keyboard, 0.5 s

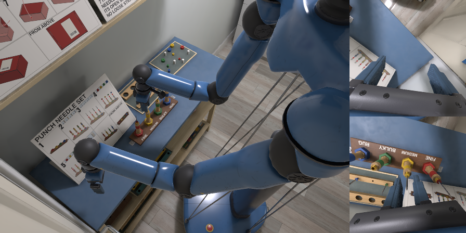R -110 986 703, 0 100 0, -20 0 -98, 26. L -243 926 335, 0 100 0, -1 0 -100, 94. Base. Camera 1143, 2 84 55, 100 -3 0

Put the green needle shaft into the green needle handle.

R> a31 f16 w46 q6
